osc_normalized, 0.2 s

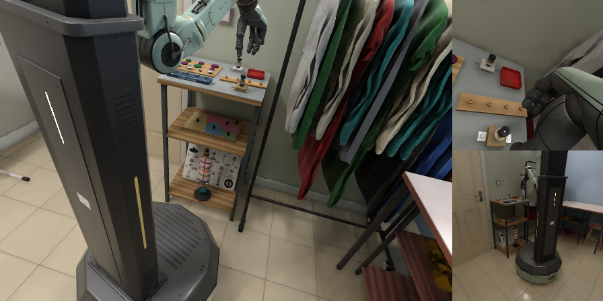R 498 -26 982, 0 0 -100, 100 -9 0, 60, tips 19 17 148, 31 95 150, 8 96 150, -14 49 79. Base. Camera -347 -454 1209, 71 37 -60, 54 -83 13

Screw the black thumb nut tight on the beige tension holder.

done
